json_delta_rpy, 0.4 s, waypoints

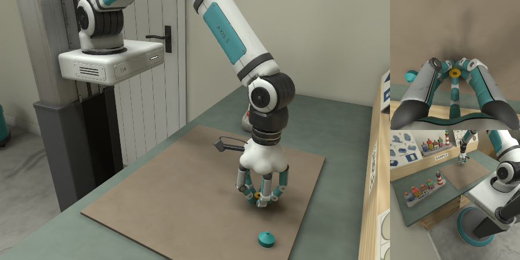R 655 -229 852, 0 0 -100, 73 68 0, 19, tips 0 -16 147, 15 -4 147, 10 15 147, -11 15 147, -17 -6 146. Base. Camera 742 -788 1292, -36 82 -44, 91 41 1

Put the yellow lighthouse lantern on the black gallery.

{"arm": {"position": {"x": -29.3, "y": 107.3, "z": 88.8}, "rotation": {"roll": -0.1, "pitch": 0.2, "yaw": 1.0}, "grip": 0.03, "thumb": {"thumb_x": 0.0, "thumb_y": 7.1, "thumb_z": -4.1}, "index": {"index_x": -8.2, "index_y": 2.5, "index_z": -4.2}, "middle": {"middle_x": -5.4, "middle_y": -7.7, "middle_z": -4.3}, "ring": {"ring_x": 5.6, "ring_y": -7.7, "ring_z": -4.4}, "little": {"little_x": 7.4, "little_y": 1.9, "little_z": -3.9}}, "base": {"forward": -0.1, "left": -0.2, "turn_left": 0.0}}
